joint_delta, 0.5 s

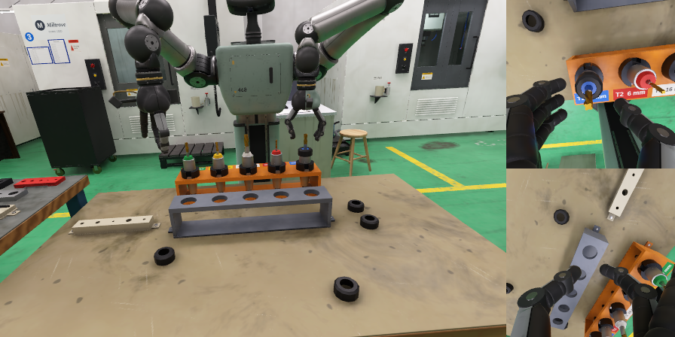R joints 131 28 -134 86 -70 37 -69, 597 -257 268, 0 1 -100, -87 -49 -1, 23, tips 0 -21 145, 23 103 129, 0 20 147, -23 103 129. L joints 134 36 -119 136 -63 23 -92, 378 151 218, 0 -1 -100, -15 -99 1, 65, tips 0 40 145, 23 -39 147, 0 -42 147, -23 -39 146. Torso joints 675. Base. Camera 1265 -28 450, -93 0 -36, 2 100 -5

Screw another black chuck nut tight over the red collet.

R500500500500500500500500t500500500i500500500m500500500r500500500 L499550444431472497545498t500500500i500500500m500502500r500499500 B500500500
